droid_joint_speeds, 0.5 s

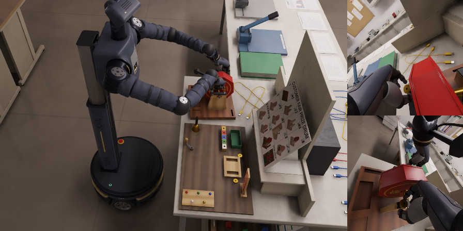R joints 73 11 -86 76 71 -50 3, 566 100 177, 0 -1 -100, 46 89 -1, 16, tips 15 25 125, 15 69 125, 7 44 70, -10 41 64, -22 40 57. L joints 49 41 -53 96 28 -80 62, 618 256 180, 1 0 -100, -94 -33 0, 17, tips 15 -25 125, 16 -69 125, 6 -44 71, -10 -41 65, -21 -39 59. Torso joints 757. Base. Camera 425 -1412 1535, -4 69 -73, 100 8 2

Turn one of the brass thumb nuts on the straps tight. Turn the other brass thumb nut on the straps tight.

[-0.05, -0.15, 0.19, -0.45, 0.71, -0.30, -1.44, 0.83, 0.000, 0.000, 0.000, 0.000, 0.000, 0.000, -0.001, 0.000, 0.004, 0.000, 0.000, 0.003, -0.001, 0.000, 0.003, 0.05, -0.26, 0.00, -0.18, -0.26, -0.56, 0.66, 0.83, 0.000, 0.000, 0.000, 0.000, 0.000, 0.000, 0.000, 0.001, 0.005, 0.000, 0.001, 0.002, 0.000, 0.000, 0.000, 0.001, 0.000, 0.000, 0.000]
